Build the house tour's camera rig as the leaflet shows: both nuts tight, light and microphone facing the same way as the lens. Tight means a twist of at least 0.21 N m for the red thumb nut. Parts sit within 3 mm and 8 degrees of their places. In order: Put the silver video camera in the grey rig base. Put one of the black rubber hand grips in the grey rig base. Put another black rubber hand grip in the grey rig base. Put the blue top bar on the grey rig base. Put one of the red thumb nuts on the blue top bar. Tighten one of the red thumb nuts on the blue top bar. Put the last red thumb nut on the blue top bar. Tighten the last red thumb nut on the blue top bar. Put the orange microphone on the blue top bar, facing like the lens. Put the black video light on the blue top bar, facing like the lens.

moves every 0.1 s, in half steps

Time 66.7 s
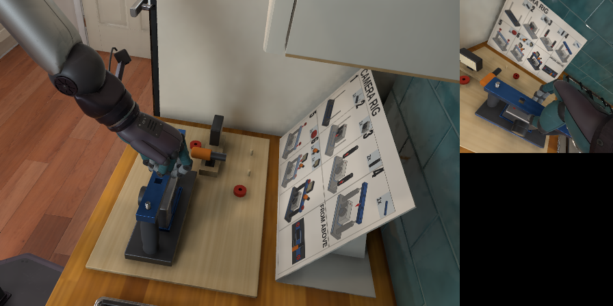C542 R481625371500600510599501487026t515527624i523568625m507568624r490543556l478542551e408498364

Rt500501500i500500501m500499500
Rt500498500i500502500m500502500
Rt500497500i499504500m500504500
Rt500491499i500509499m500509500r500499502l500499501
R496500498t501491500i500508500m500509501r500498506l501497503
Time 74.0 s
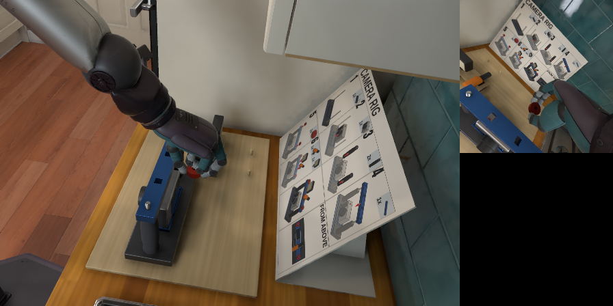C542 R494616362501600500600499506020t515530624i524565625m506566624r490542556l478542551e408500354

R392464400498538501500
R403480409501534502500
R424500429501524502500
R451512454500516500500
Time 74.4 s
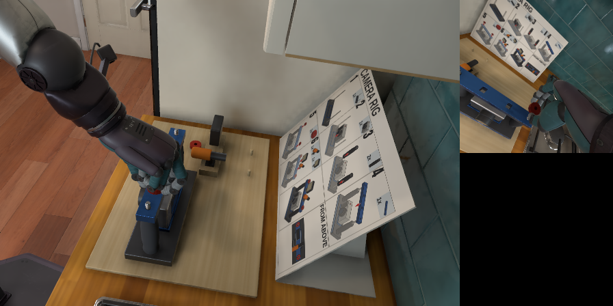C542 R480613349500600501599500489020t515530624i524565625m506566624r490542556l478542551e397493354

R473516475
R485510489
hold
hold
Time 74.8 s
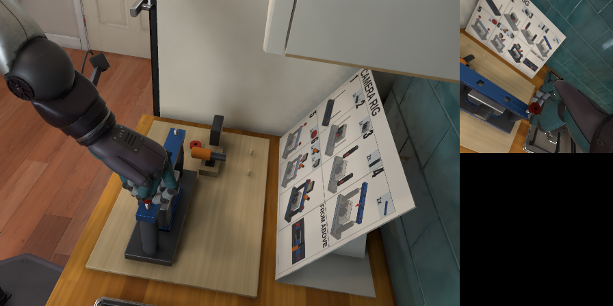C542 R478615347500600500599500486020t515530624i524565625m506566624r490542556l478542551e397493354

hold
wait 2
R498506501t500516495r500501500
R499512503501500502500
R498516504
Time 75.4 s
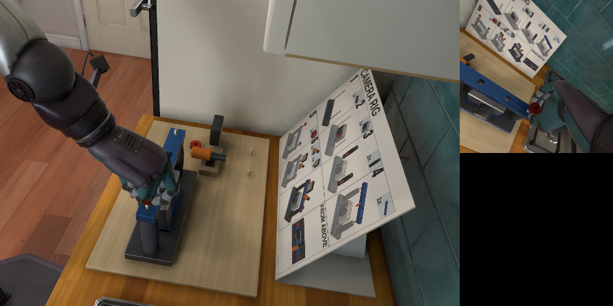C542 R478616347500600500599500486020t515530624i524564625m506566624r490543556l478542551e397493354

R498516501
R498514501
R497512499
hold
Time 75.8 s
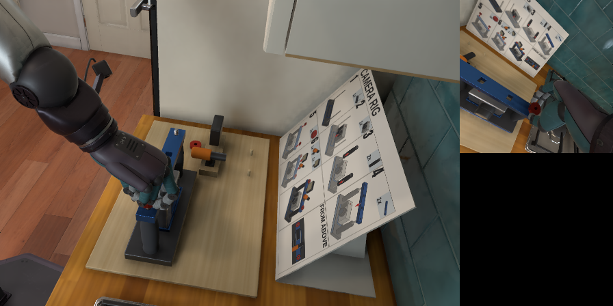C542 R478618347499600500599501486020t514530624i524564625m506566624r490543556l478542551e399494353

hold
hold
hold
R497502499
R497506499
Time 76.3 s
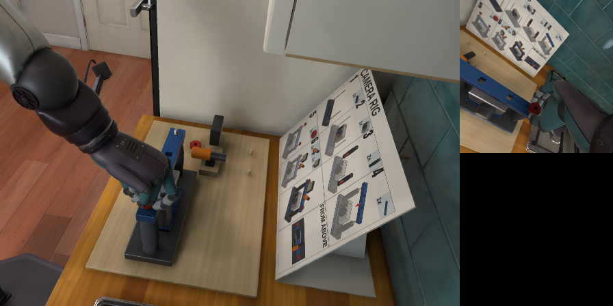C542 R478619347499600500599501486020t514530624i524564625m506566624r490543556l478542551e400495353

R497510499
R497510499
hold
hold
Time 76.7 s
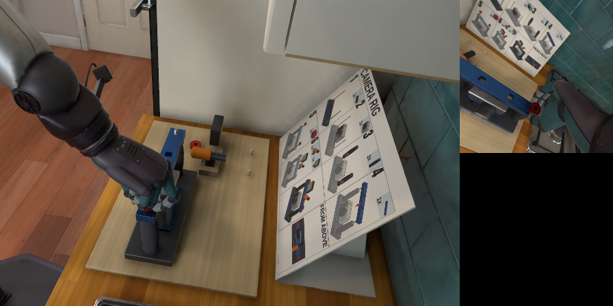C542 R478620347499600500599501486020t514529624i524564625m506566624r490543556l478542551e401495353

hold
R496502498500516500500
R495502496500532500500
R495502496500548500500
R495502496498558501500
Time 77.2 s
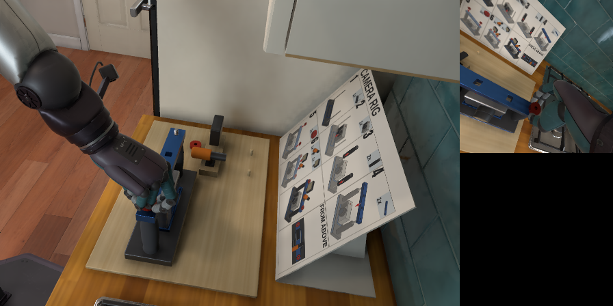C542 R478620347500600501597500475020t514530624i524564625m506566624r490543556l478542551e403495361

R495502496498562501500
R495502496498566501500
R495502496498574501500
R495502496498582501500e522598725
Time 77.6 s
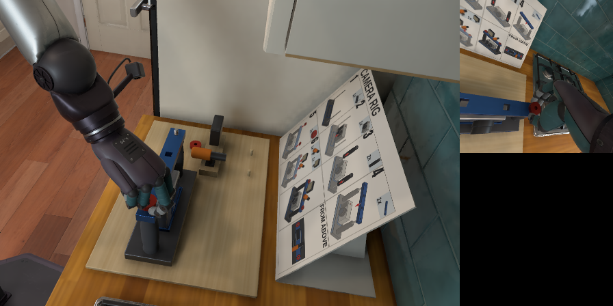C542 R478621347499600501583501444020t515530623i524565625m506566624r490543556l478542551e407499388

R496500498497590499500
R496500498497596499500t501516495i498490497
R496498498497600499500
R496498498497604499500
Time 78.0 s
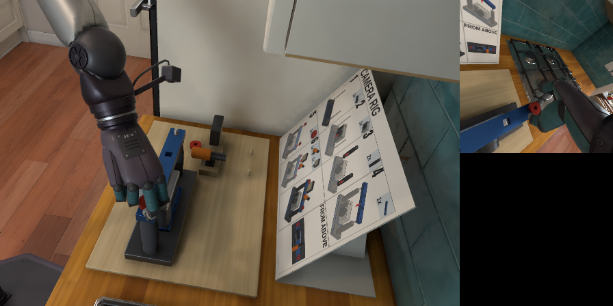C542 R478621347499600501548501412020t516529624i524564625m506565624r490543556l478542551e410518419

R494500499497610499500
R494500499497616499500
R494500499498622501500
R494500499498628501500
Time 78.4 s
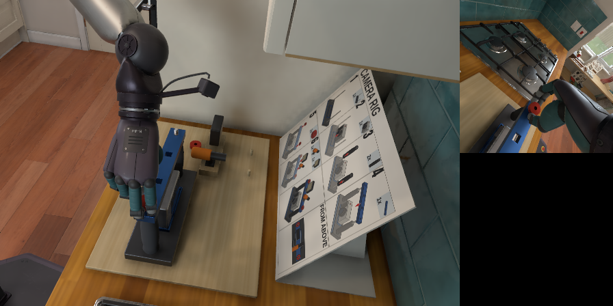C542 R478620347500600501500501400020t516529624i524564625m506565624r490543556l478542551e415540430

R493500497499632503500e580584450
R493500497499632503500
R492500498499602503500
Rt500517495i498492498m500494498
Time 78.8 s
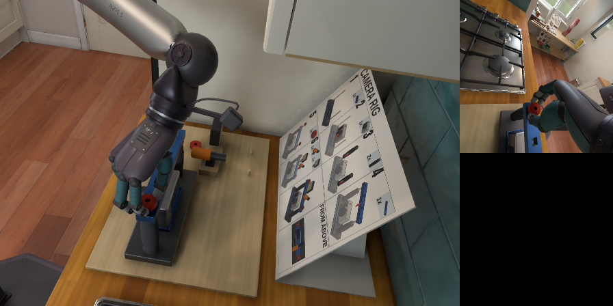C542 R478620347500600500433500426020t515529624i524564625m506565624r490543556l478542551e426550422

hold
R493500500
hold
hold
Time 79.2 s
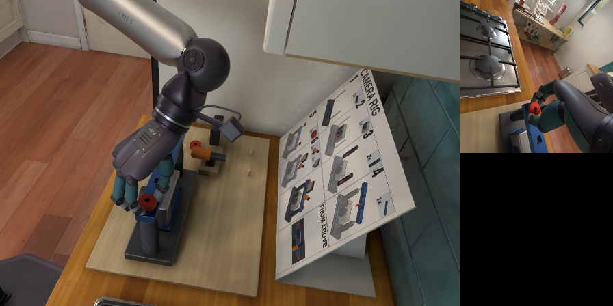C542 R478620347500600500424500434021t515529624i524564625m506565624r490543556l478542551e428551420

Rt500514496i499493498m500495498
Rt500505499i500497500m500498500
Rt500499500i500501500m500501500
R493500500500496500500t500497500i500503500m500503500
R496500501500484500500t500496500i499505500m500505500
R497496499500466500500t499495500i500508500m500506500r500500503l500500502
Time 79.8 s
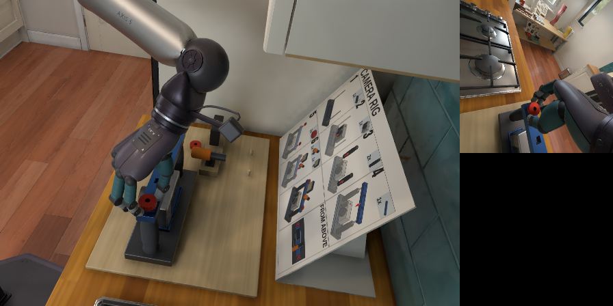C542 R478621347499600500426500433028t516525624i524567625m506568624r490543556l478542551e428551420

R499496498502434499500i500506500r500499504l501498505
R497496499502402499500i500503500m500503501r501496505l501497506e439464559
R497496499500380500500r500498505l500499503
R496496501499370498500r500500504l500500502
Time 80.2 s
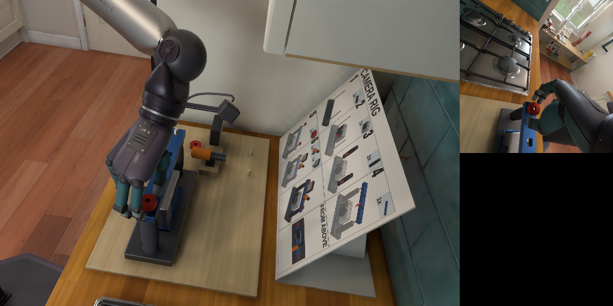C542 R478620347500600501459501409036t515521624i524573625m506573625r490540562l478540556e420546427

R497496499497372499500r500501503l500500502
R496498498497376499500r500500502
R496498498497382499500r500500502
R496498498499386498500l501500501
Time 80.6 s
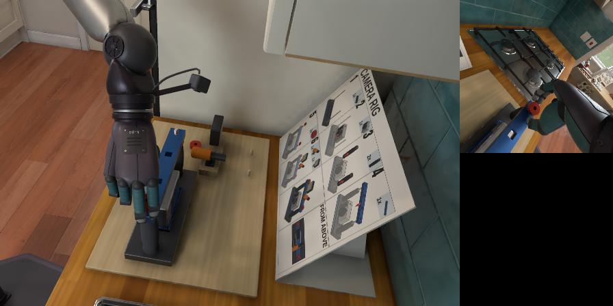C542 R478620347499600501516501401037t515521624i524573625m506573625r490541565l478540558e411530428

R494498499499392498500r500500501
R494498499501396497500
R497496499499406496500l500499501
R500492500499414496500
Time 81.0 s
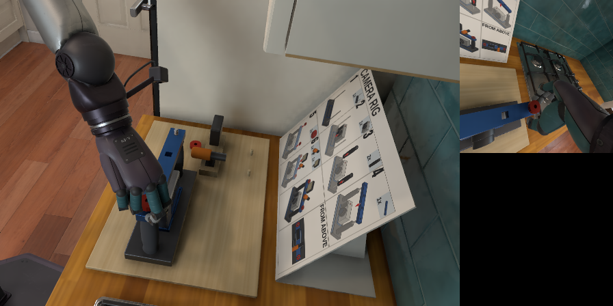C542 R477622346497600501571503430037t515521624i524573625m506573625r490541566l479540559e409506403

R501490502499424496500
R501488502499430496500
R502490503502434496500
R503490505502434496500
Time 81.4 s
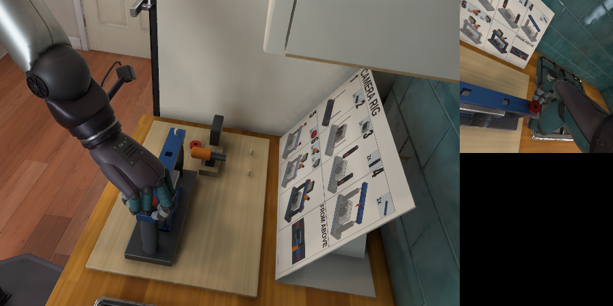C542 R477621347498600500592502462037t515521624i524573625m506573626r490540566l478539560e405496373

R500492500501436497500
R501492497501434497500
R498494497502432499500
R498496497503426498500
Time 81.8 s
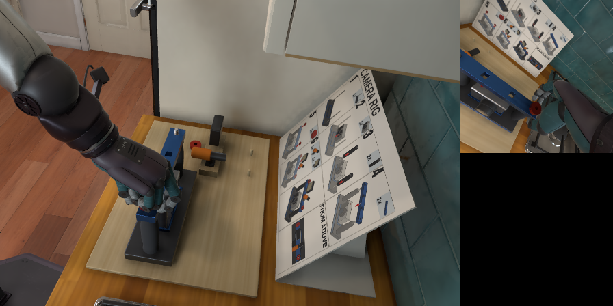C542 R477621347499600499600501491037t515521624i524573625m506573626r490540566l478539560e400496347

R498496497504418499500
R498496497504406499500
R500494493503394498500
R500494493503386498500
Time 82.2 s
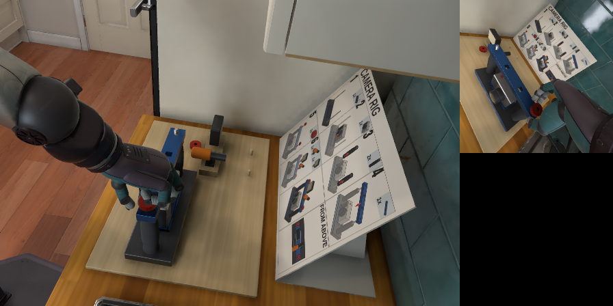C542 R477621348498600499591502542037t515521624i524573625m506573626r490540566l478539560e391509317

R499494491503380498500
R498496494503376498500
R497498495503372501500
R496500498503366501500
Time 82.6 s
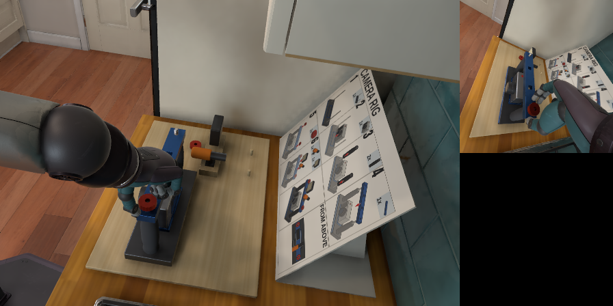C542 R478620347500600499548501588037t515521624i524573625m506573626r490540566l478539560e390533298

R496502501501360502500
R497502502502354503500
R495502503502366503500
R495502503502406503500
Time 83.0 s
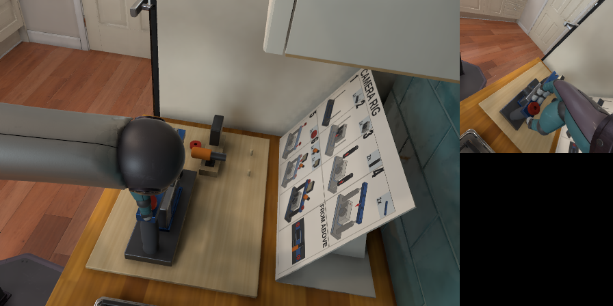C542 R478620346501600499486501599037t515521624i524573625m506573626r490540566l478539560e404546300

hold
R494500502499478503500
hold
hold
